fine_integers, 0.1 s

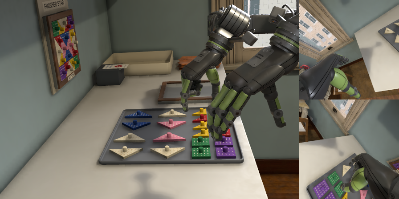R 510 31 908, 0 0 -100, 98 20 0, 44, tips 15 6 125, 15 86 125, 6 43 74, -10 40 66, -21 39 60. L 498 317 971, 0 0 -100, -100 0 0, 96, tips 15 12 123, 21 -106 124, 4 -106 125, -13 -107 122, -28 -104 102. Base. Camera 709 846 1223, -8 -94 -33, -99 11 -8
51013,3054,90774,19805,24363,59,4367,1528,612,12453,1546,8625,12543,598,4333,7417,-975,4002,6633,-2147,3918,5972,49815,31709,97057,22196,-22188,2,9600,1502,1195,12310,2111,-10564,12424,400,-10617,12530,-1256,-10691,12154,-2815,-10436,10223,0,0,0

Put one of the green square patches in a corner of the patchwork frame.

51012,3136,90060,19799,24369,60,2666,1528,1912,12453,1546,7425,12543,600,4331,7405,-977,4009,6613,-2132,3917,5966,49822,31714,97050,22206,-22198,1,9600,1500,1195,12310,2112,-10563,12425,400,-10616,12531,-1257,-10692,12154,-2816,-10435,10223,4,2,0
